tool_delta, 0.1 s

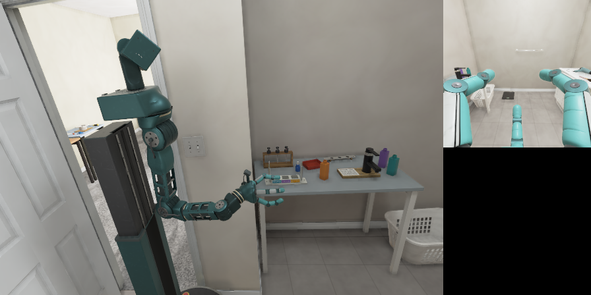R 177 531 786, 100 -4 -8, -5 50 -86, 89, tips 0 -53 153, 46 26 153, -46 26 153. Base. Camera 911, -4 38 92, 99 11 0

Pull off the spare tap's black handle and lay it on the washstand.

R498501505500500500501t500500500i500501500m500501500 B526500505
